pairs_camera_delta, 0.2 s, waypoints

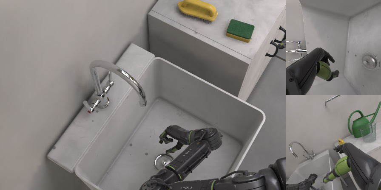R 485 -113 1469, -86 45 26, -39 -89 25, 96, tips 15 -12 123, 21 106 124, 4 106 125, -13 107 122, -28 104 102. L 86 196 1715, -56 63 53, 50 77 -39, 18, tips 15 -24 124, 15 -70 125, 7 -43 74, -10 -40 66, -21 -40 59. Camera 2373, -4 -43 -90

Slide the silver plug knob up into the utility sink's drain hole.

R: position x=+0 y=+0 z=+0 rotation rx=+0.1 ry=+0.0 rz=+0.0 | L: position x=-3 y=-21 z=-37 rotation rx=+0.1 ry=+2.0 rz=+4.0 grip=-1 thumb thumb_x=+0 thumb_y=+0 thumb_z=+0 index index_x=+0 index_y=+0 index_z=+0 middle middle_x=+0 middle_y=+0 middle_z=+0 ring ring_x=+0 ring_y=+0 ring_z=+0 little little_x=+0 little_y=+0 little_z=-1
